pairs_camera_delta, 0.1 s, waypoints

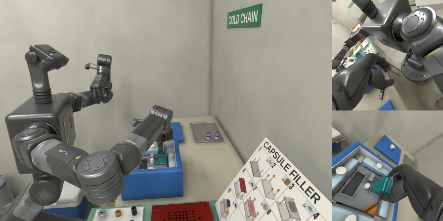R -20 164 892, 6 93 37, 1 -37 93, 33, tips 15 14 125, 15 81 126, 6 45 62, -10 43 56, -22 42 50. L -365 -56 1105, 6 93 36, 20 -37 91, 27, tips 15 -25 125, 23 -68 126, 6 -68 126, -10 -40 66, -22 -39 60. Base. Camera 628, -6 -93 -36

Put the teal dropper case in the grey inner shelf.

R: position x=-5 y=+21 z=+12 rotation rx=-0.2 ry=-2.3 rz=-0.7 grip=-16 thumb thumb_x=+1 thumb_y=+12 thumb_z=-1 index index_x=+1 index_y=-12 index_z=-1 middle middle_x=+0 middle_y=-1 middle_z=+1 ring ring_x=+0 ring_y=-1 ring_z=+0 little little_x=+1 little_y=-1 little_z=+0 | L: position x=+0 y=+0 z=+0 rotation rx=+0.0 ry=+0.0 rz=-0.1 grip=+1 thumb thumb_x=+0 thumb_y=+0 thumb_z=+0 index index_x=+1 index_y=+1 index_z=+0 middle middle_x=+0 middle_y=-1 middle_z=+0 ring ring_x=+0 ring_y=+0 ring_z=-1 little little_x=+0 little_y=+0 little_z=+0 | base forward=+0 left=+0 turn_left=+0.0
